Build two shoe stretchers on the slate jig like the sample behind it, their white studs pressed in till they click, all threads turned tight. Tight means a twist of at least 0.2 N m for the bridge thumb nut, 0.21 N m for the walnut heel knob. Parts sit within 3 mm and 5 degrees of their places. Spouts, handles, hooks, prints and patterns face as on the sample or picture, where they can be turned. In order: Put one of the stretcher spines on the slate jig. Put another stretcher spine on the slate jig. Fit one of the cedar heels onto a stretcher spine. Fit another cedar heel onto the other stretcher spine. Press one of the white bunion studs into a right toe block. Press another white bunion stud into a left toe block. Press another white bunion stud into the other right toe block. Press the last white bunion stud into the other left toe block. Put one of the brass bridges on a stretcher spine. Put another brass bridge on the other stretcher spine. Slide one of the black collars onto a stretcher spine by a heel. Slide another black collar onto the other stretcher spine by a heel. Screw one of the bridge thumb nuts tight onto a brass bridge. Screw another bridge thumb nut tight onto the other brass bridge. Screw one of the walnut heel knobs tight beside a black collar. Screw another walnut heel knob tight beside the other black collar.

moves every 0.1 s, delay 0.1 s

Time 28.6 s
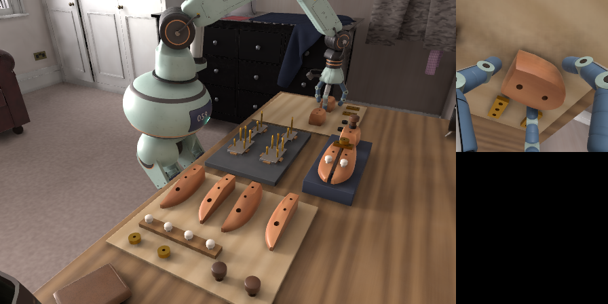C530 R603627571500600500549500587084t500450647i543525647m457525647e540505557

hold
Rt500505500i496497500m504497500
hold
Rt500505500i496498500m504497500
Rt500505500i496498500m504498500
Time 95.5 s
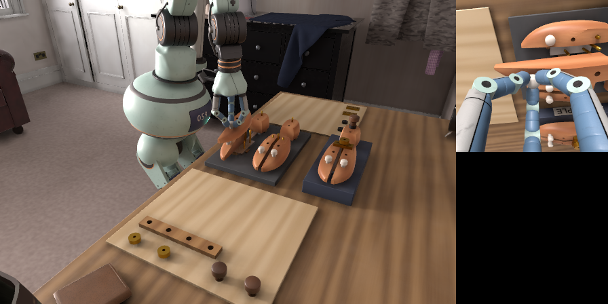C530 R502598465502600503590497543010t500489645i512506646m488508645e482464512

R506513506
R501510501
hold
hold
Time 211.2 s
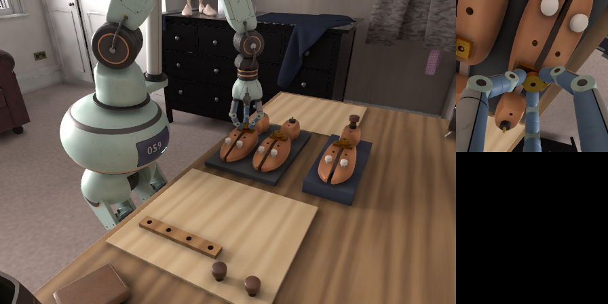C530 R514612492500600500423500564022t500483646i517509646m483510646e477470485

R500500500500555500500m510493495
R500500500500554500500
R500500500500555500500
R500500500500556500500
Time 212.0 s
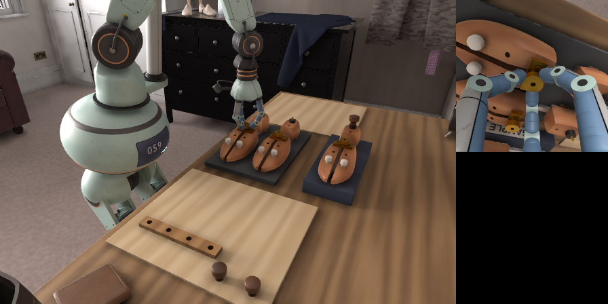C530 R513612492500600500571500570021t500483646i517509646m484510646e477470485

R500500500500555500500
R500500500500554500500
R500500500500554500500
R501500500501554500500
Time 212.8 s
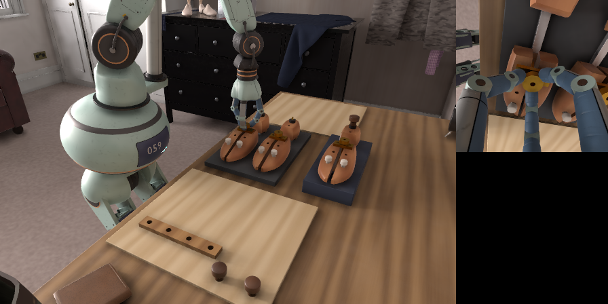C530 R513612492500600500563500422021t500483646i517509646m484509646e477470485

R501499500500554500500
R501500500500555500500
R501500500500555500500
R500499499500555500500
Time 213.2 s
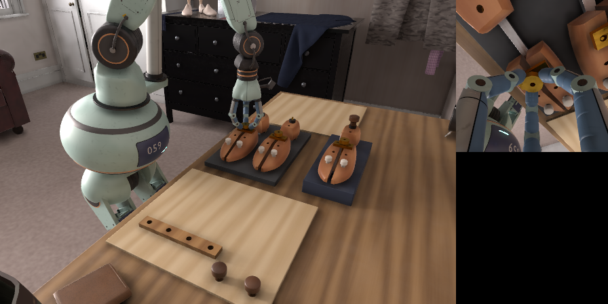C530 R514612492500600500484500401021t500483646i516509646m483509646e477470485

R500500499500555500500
R500500499500554500500
R500499499500541500500
R500500500500519500500
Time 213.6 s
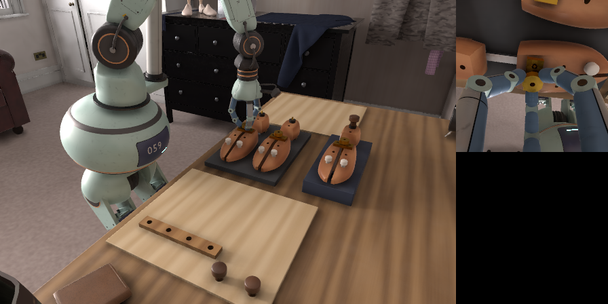C530 R514612492500600500418500443021t500483646i516509646m483509646e477470485

R500500500499505500500
Rt500507497i490497496m507495496
hold
Ri491497496m506496497
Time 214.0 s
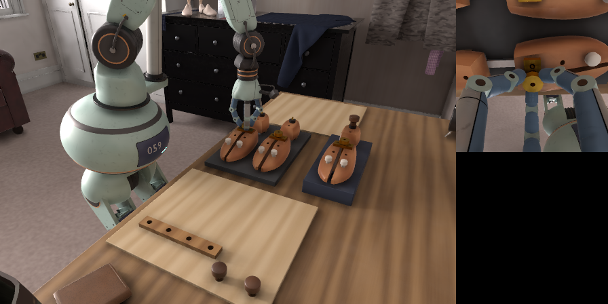C530 R514612492500600500412500452021t500483646i516509646m483509646e477470485

R500499500500499500500t500503499i495498498m504498499
R500499500500497500500t500499500i500499500m501500500
R500500500500484500500t500498500i502501500m499501500
R500500500500464500500t500496500i504502500m497502500
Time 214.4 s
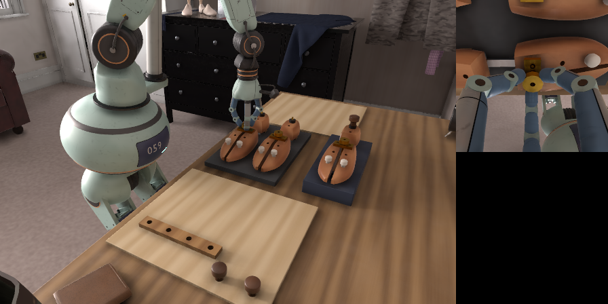C530 R514612492500600500415500447024t500481646i517510647m482510647e477470485

R500500500500450500500t500493500i505503500m496504500
R500500500500446500500m496503500
R499500500500447500500m498501500
R499500500500446500500
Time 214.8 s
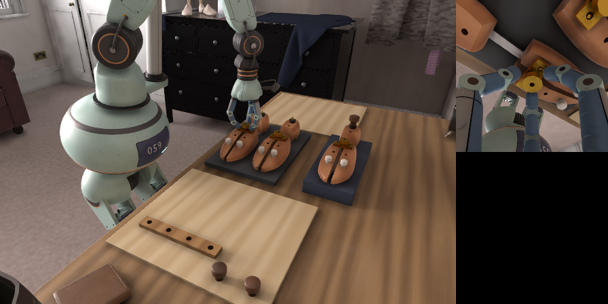C530 R514612492500600500473500404035t500475646i522513647m478513647e477470485

R500500500500445500500
R500500500500445501500
R500500500500446501500
R500500500500447500500
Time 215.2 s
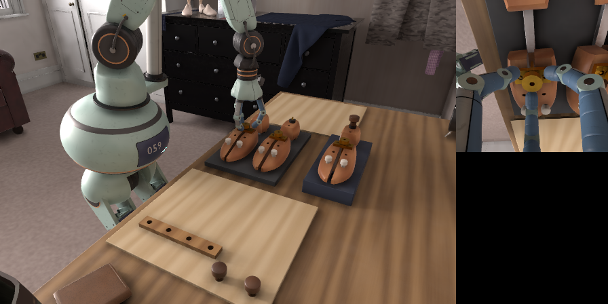C530 R514612492500600500554500416036t500474646i522513647m477513647e477470485

R499500499500446500500
R499500499500446500500
R500500500500446500500
R500500500500445500500
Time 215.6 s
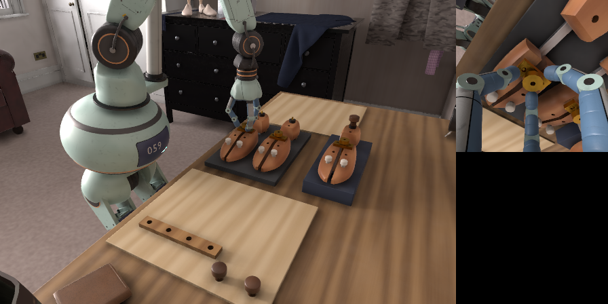C530 R513612492500600500598500482036t500474646i522513647m477513647e477470485

R500500500500445500500
R500500499500446500500
R501500499500446500500
R501500500500445500500
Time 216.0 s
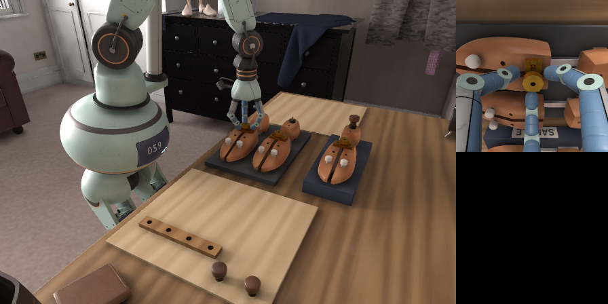C530 R513612492500600500579500561036t500474646i522513647m477513647e477470485

R500500500500446500500
R500500500499446500500
R501500500499445500500
R501500500500445500500
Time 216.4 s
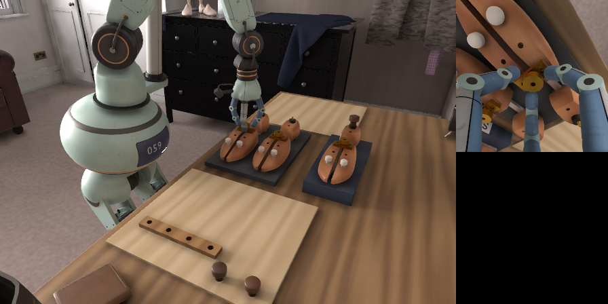C530 R514612491500600500508500600036t500474646i522513647m477513647e477470485

R500500500500446500500
R500500500500447500500
R500500500500446500500
R501500500500446500500
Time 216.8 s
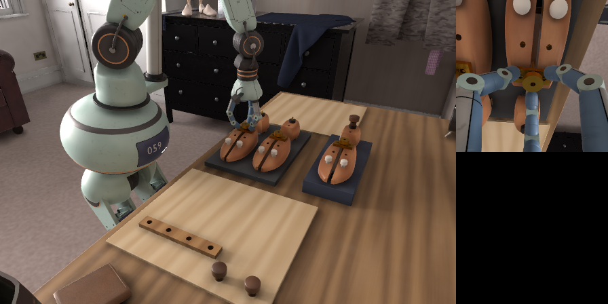C530 R514612492500600500432500574036t500474646i522513647m477513647e477470485

R500500501500446500500
R500500501500445500500
R500500500500458500500
R500500500500480500500
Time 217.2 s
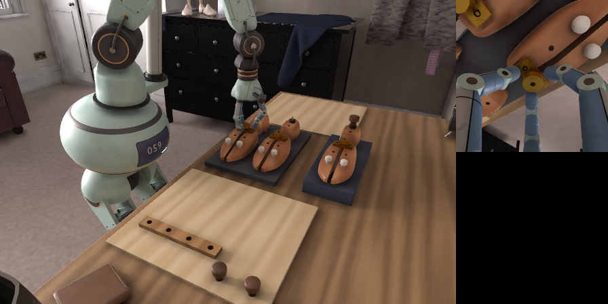C530 R514612492500600500400500502036t500474646i522513647m477513647e477470485

hold
hold
Rt500506500i495497500m505497500
Rt500503500i498499500m502499500
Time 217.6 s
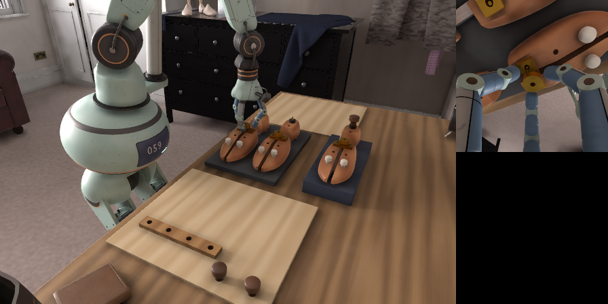C530 R514612492500600500400500492036t500474646i522513647m478513647e477470485

Rt500504499i494496498m506497498
Rt500505500i496497500m505498500
Rt500504500m504498500
Rt500504501i501501501m498501501
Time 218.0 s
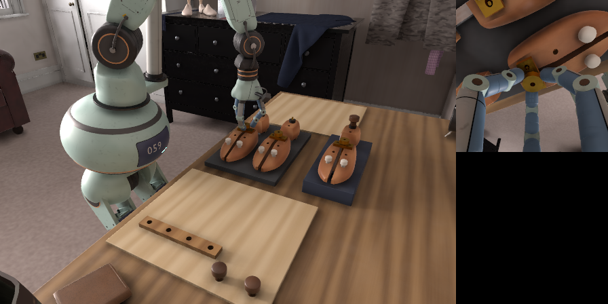C530 R514612492500600500400500492024t500481646i518510647m482510646e477470485

Rt500501500i498499499m502499499
Rt500503498i493496497m507496497
Rt500506496i489494494m511494495
Rt500508496i488493494m511494495
R500500500500504500500i489494495
R500499500500523500500t500507497i489495495
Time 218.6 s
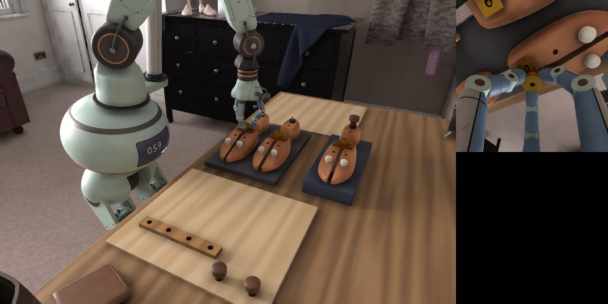C530 R514612492500600500400500493021t500483646i517509646m483510646e477470485

R500499499500544500500m510494495
R500500499500552500500
R500500500500554500500
R500499500500555500500
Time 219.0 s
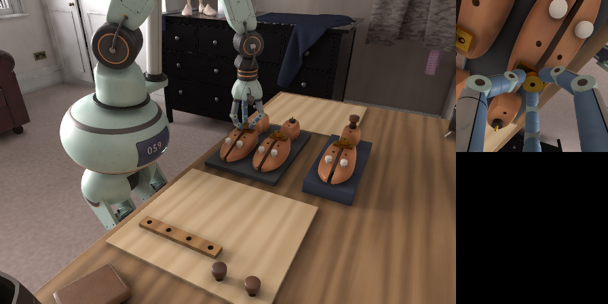C530 R514612492500600500416500555021t500483646i517509646m484510646e477470485

R500499500500555500500
R500500500500555500500
R500500500500554500500
R500499500500555500500
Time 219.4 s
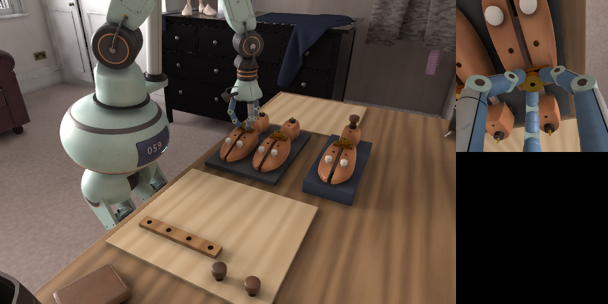C530 R514612492500600500484500599021t500483646i517508646m484510646e477470485

R500499500500555500500
R500500500500554500500
R500500500500555500500i488496495m509493495
R500499500500555500500
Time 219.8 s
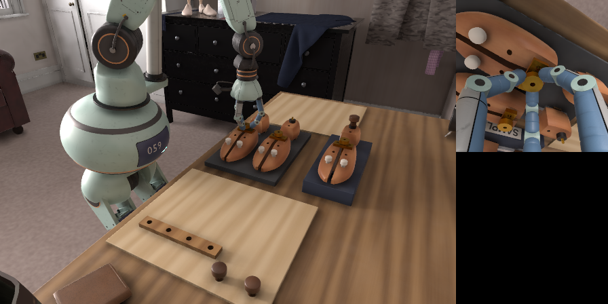C530 R513612492500600500562500578021t500483646i517508646m484510646e477470485

R500500500500555500500
R500500500500555500500
R500499500500554500500
R500500500501554500500
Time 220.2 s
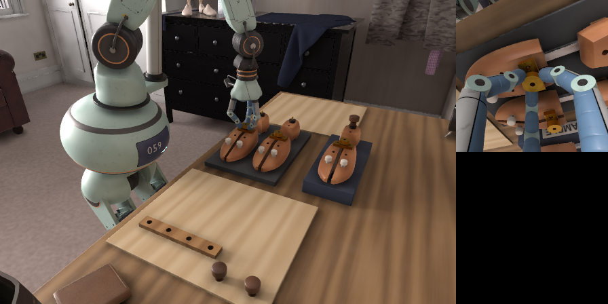C530 R513612492500600499600500506021t500483646i517509646m484509646e477470485

R500500500501555500500
R500499500500554500500
R500499500500555500500
R500500500500554500500
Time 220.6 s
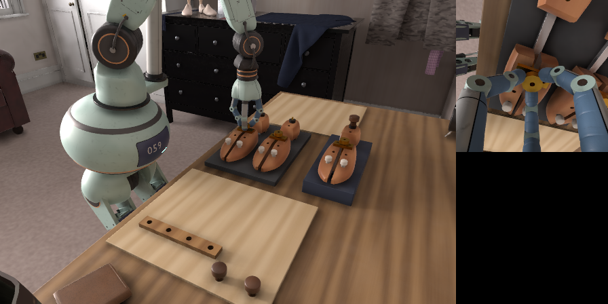C530 R513612492500600500571500430021t500482646i517509646m483509646e477470485

R500500500500554500500
R500499500500554500500
R500499500500554500500
R500500500500555500500
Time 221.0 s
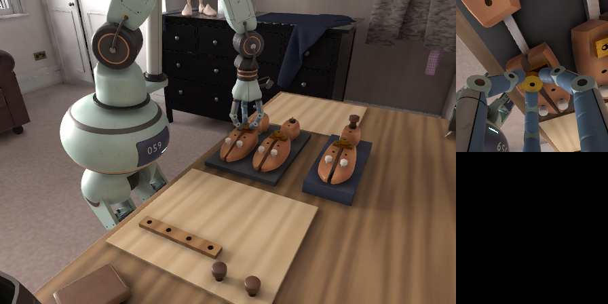C530 R514612492500600500497500400021t500482646i517509646m483509646e477470485

R500500500500556500500
R500499500500554500500
R500499500500550500500i488496495m510495496
R500500500500531500500
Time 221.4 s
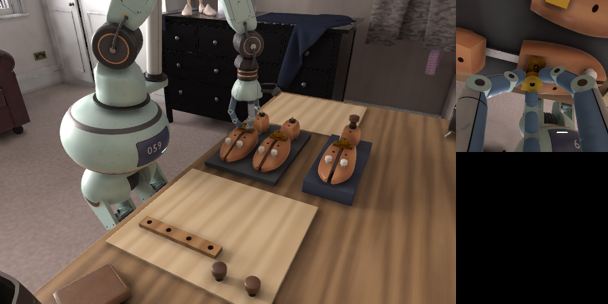C530 R514612492500600500424500435021t500482646i517509646m483509646e477470485

hold
hold
R500499500500500500500
Rt500505498i491497497m508496497
R500500500500498500500t500502499i497499499m503498499
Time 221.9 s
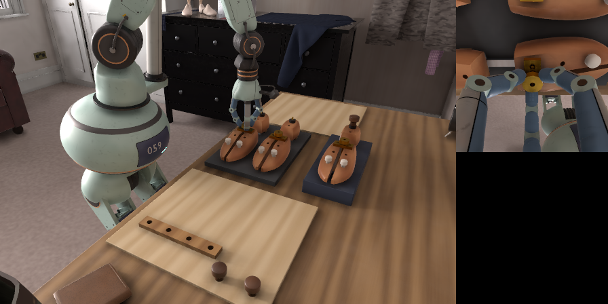C530 R514612492500600500413500450021t500483646i516509646m483509646e477470485

R500500500500493500500t500499500i501500500m499500500
R500500500500475500500t500497500i503501500m497502500
R500500500500456500500t500495500i504502500m496503500
R499500500500447500500t500494500i505503500m496503500
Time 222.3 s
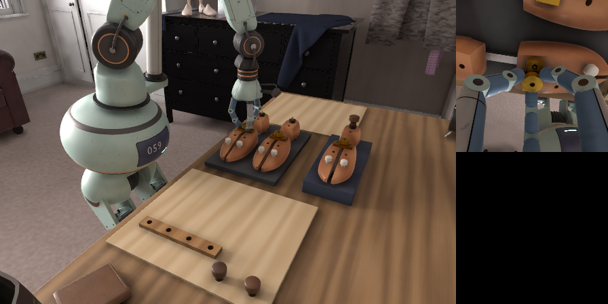C530 R514612492500600500430500429026t500480646i518510647m481510647e477470485

R499500500500445500500
R500500500500445500500
R500500500500447500500
R500500500500446500500
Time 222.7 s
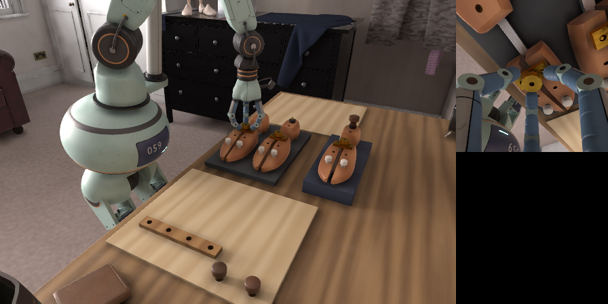C530 R514612492500600500505500400036t500475646i523512647m477513647e477470485

R499500500500445500500
R499500500500446500500
R500500500500446500500
R500500500500447500500
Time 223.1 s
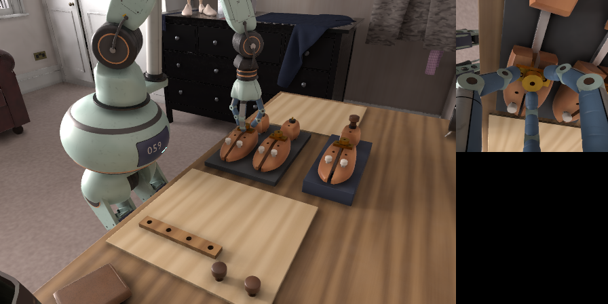C530 R513612492500600500577500436036t500475646i523513647m477513647e477470485

R500500500500446500500
R500500499500446500500
R500500499500446500500
R500500500500446500500
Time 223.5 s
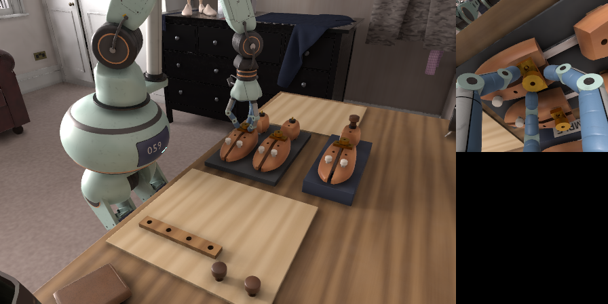C530 R513612492500600500599500513036t500475646i523513647m477513647e477470485

R500500500500446500500
R501500500500445500500
R501500499500447500500
R500500499499446500500
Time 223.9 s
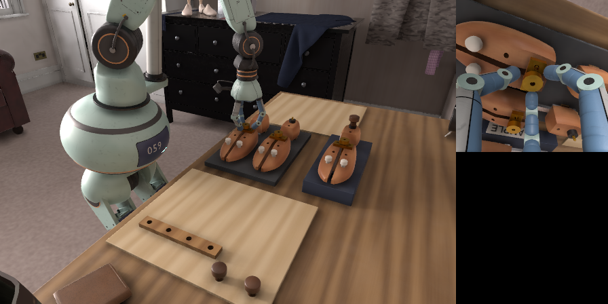C530 R514612492500600500558500581036t500475646i523513647m477513647e477470485

R500500500499445500500
R501499501500446500500
R501500500500445500500
R500500500500446500500
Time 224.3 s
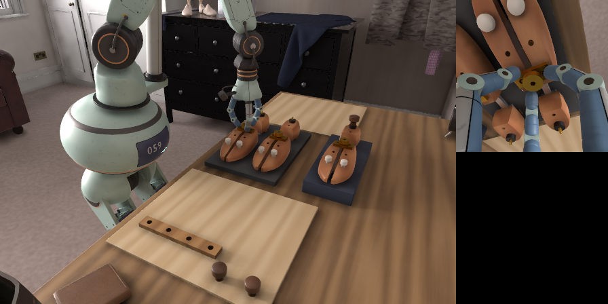C530 R514612492500600500479500598036t500475646i523513647m477513647e477470485

R500500500500446500500
R501500500500446500500
R501500500500446500500
R500500501500445500500
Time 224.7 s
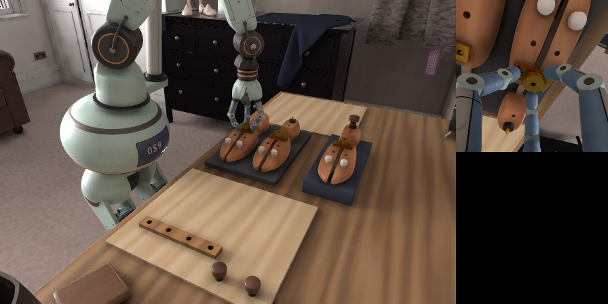C530 R514612492500600500414500551036t500475646i523513647m477513647e477470485

R499500501500449500500
R499500500500469500500
R500500500500490500500
hold
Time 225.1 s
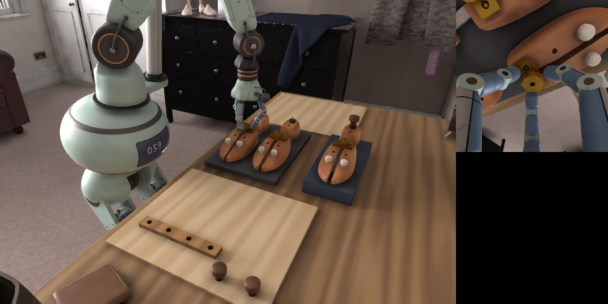C530 R514612492500600500400500495036t500475646i523513647m477513647e477470485

R500500500500500500500
hold
Rt500505501i495497500m506497500
Rt500502500i498499499m502499499
Rt500504499i493497498m507496498
Rt500505500i496498500m505498500
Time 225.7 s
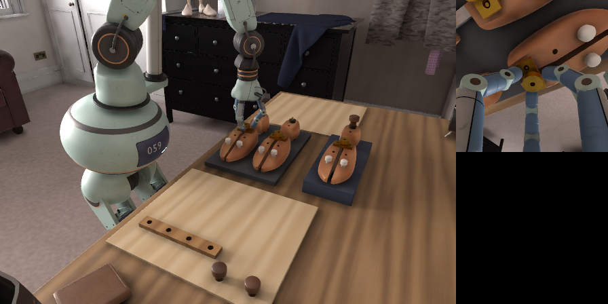C530 R514612492500600500400500495030t500478647i520511646m480511647e477470485

Rt500504501m503498501
Rt500504501i502501501m498501501
Rt500501499i498499499m503498498
Rt500504497i493496497m508496496
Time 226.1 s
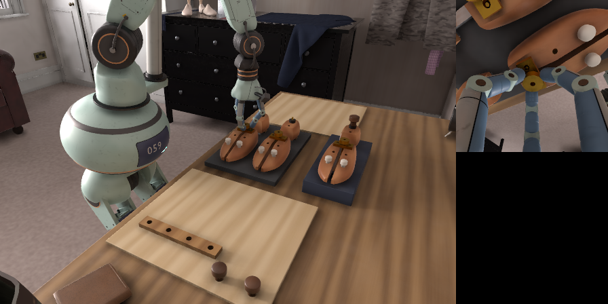C530 R514612492500600500400500495024t500481647i518510647m482510647e477470485

Rt500507496i489494495m512493494
Rt500508496m512494494
R500500500500504500500t500506498i492496497m510495496
R500499499500523500500t500504498i494497497m508497497
R500499499500543500500
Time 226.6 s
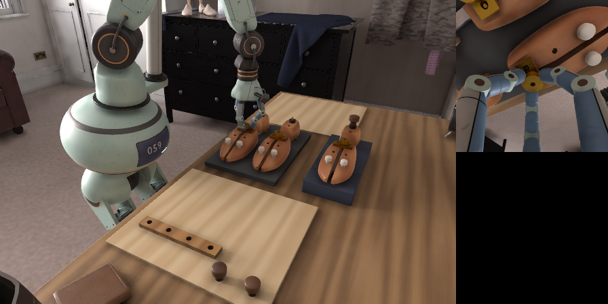C530 R514612492500600500400500502021t500482646i517509646m484509646e477470485

R500500499500553500500t500505498i493497497m508495496
R500500499500555500500t500506497i491497496m509494495
R500500500500555500500t500507497i490496496m510493495
R500500500500555500500
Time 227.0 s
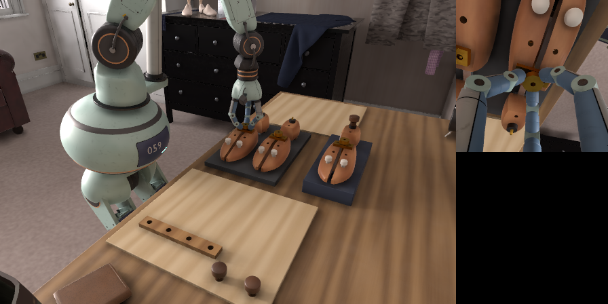C530 R514612492500600500431500573021t500482646i517509646m484510646e477470485

R500500500500554500500i489496495m510493495
R499499500500555500500
R499499500500555500500
R500500500500555500500
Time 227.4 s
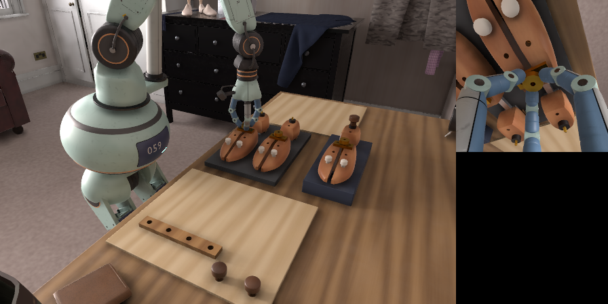C530 R514612492500600500507500600021t500482646i517509646m484509646e477470485

R500500500500555500500
R500500500500555500500
R500500500500554500500
R500499501500554500500
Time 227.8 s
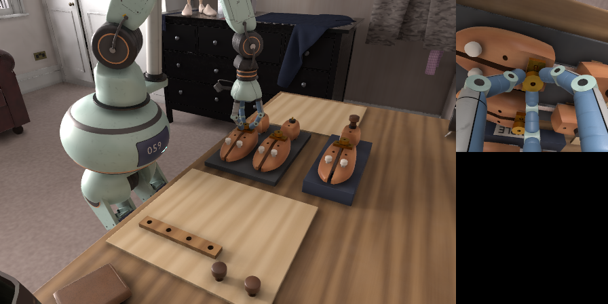C530 R513612492500600500579500562021t500482646i517509646m484509646e477470485

R500499501500555500500
R500500500500554500500
R500500500501555500500
R501500500501556500500
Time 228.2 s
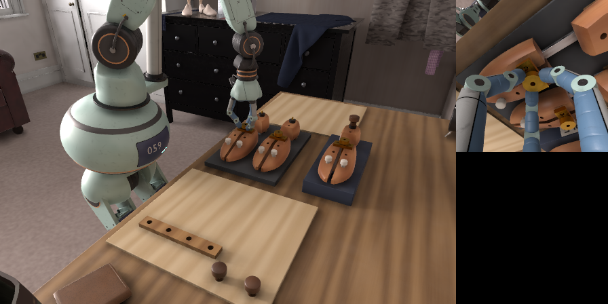C530 R513612492500600500599500483021t500482646i517509646m484509646e477470485

R501500500500554500500
R501500500500555500500i489497496
R500500500500554500500
R500500500500555500500
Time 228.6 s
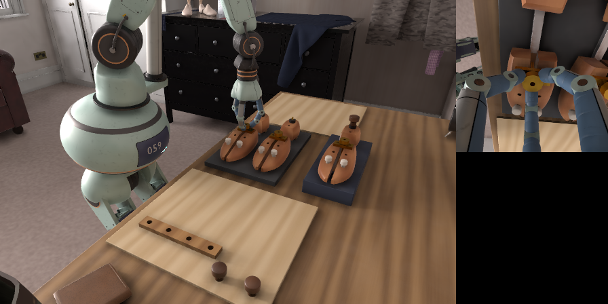C530 R513612492500600500554500416021t500482646i516509646m484509646e477470485

R501500500500555500500
R501500500500554500500
R501500500500555500500
R501500500500554500500
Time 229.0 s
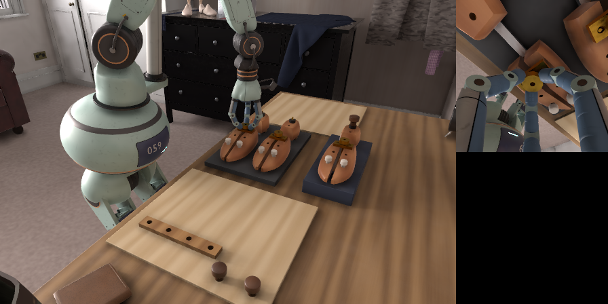C530 R514613492500600500483500401021t500482646i516509646m484509646e477470485

R501500499500554500500
R500500499500550500500
R500500500500532500500
R500499500500511500500
